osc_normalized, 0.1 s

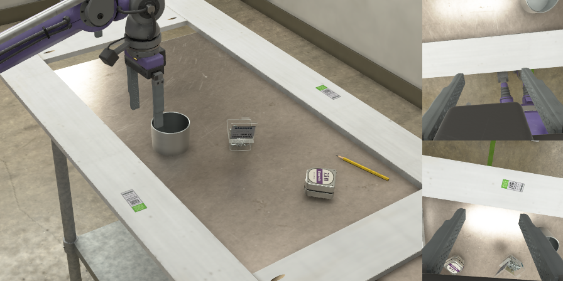R 408 -227 294, -1 -2 -100, -6 100 -2, 75. L 470 152 313, 0 0 -100, 0 -100 0, 80. Camera -163 -1270 1068, 47 67 -58, 83 -56 2

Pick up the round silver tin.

[0.060, 0.015, -0.029, -0.040, 0.029, 0.099, -0.78, -0.011, 0.011, 0.007, 0.000, 0.000, 0.000, -1.00]
